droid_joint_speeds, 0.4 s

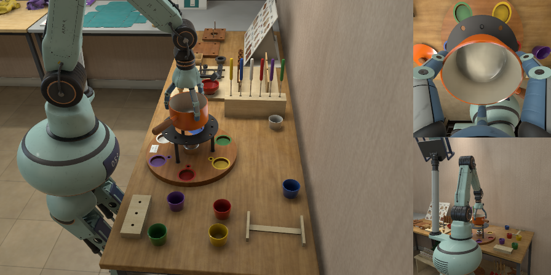R joints -13 6 127 -2 41 135, 345 83 215, -1 0 -100, -50 -86 0, 124, tips 0 -71 148, 60 35 148, -61 35 148. Torso joints 298. Base. Camera 518 -928 882, -9 78 -62, 100 9 -3

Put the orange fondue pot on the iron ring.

[-0.01, 0.04, -0.01, -0.02, 0.00, 0.00, 0.23, 0.000, 0.000, 0.000, 0.000, 0.000, 0.000, 0.000, 0.000, 0.000, 0.000, 0.000, 0.000, 0.000]
